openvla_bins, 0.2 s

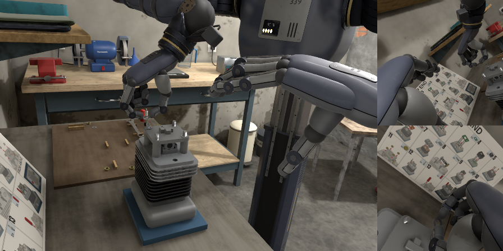R -87 -13 568, -7 93 37, -89 10 -44, 3, tips 17 33 107, 19 58 108, 7 44 67, -10 42 60, -21 40 54. L 81 1 343, -57 53 63, 55 81 -18, 96, tips 15 12 123, 21 -106 124, 4 -107 125, -13 -107 121, -28 -103 103. Base. Camera 1286, 7 -93 -36

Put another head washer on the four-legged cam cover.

142 138 113 127 128 127 0 128 128 128 128 128 128 128 128 128 128 128 128 128 128 128 128 128 128 128 128 128 255 128 128 128 128 128 128 128 128 128 128 128 128 128 128 128 128 128 128
